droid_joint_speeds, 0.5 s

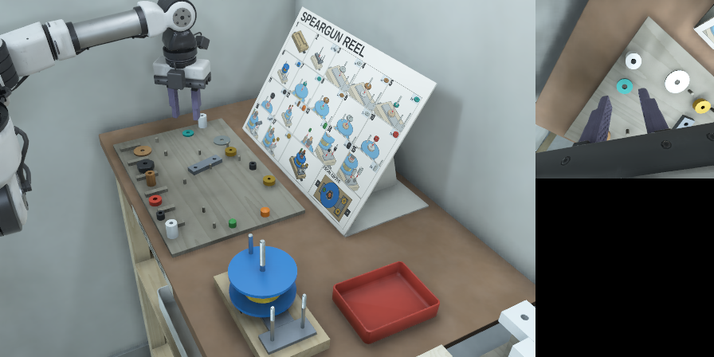R joints -77 93 86 89 87 95 129, 712 301 924, 0 0 -100, 62 -78 0, 37. Torso joints 615. Base. Camera 191 -638 1503, 51 64 -58, 78 -62 0

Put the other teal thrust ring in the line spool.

[-0.01, -0.10, 0.11, 0.03, 0.12, -0.12, -0.02, 0.66, 0.000, 0.000, 0.000, 0.000]
